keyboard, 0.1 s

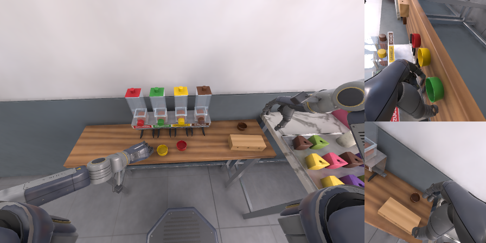R 359 377 337, -8 100 -2, -5 1 100, 67, tips 15 5 124, 24 87 126, 6 87 125, -10 41 66, -22 39 59. L -200 587 316, -16 70 70, -97 0 -22, 43, tips 15 -7 125, 15 -87 125, 6 -43 74, -10 -40 66, -21 -39 60. Base. Camera 1420, 0 76 65, 100 0 0

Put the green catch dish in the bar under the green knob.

L> f2
